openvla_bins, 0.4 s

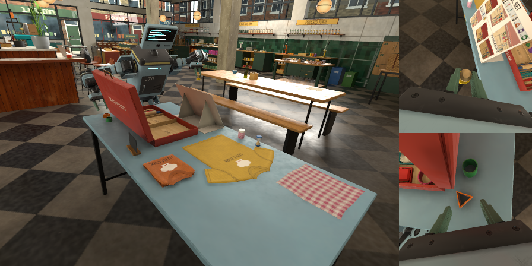R -750 -193 1610, 35 93 13, -56 31 -77, 66. L -10 -529 1889, 20 94 -27, -94 11 -32, 25. Base. Camera 588, 4 -91 -41

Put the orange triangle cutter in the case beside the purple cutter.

137 151 129 126 128 127 138 128 128 128 128 128 128 25 128 128 128
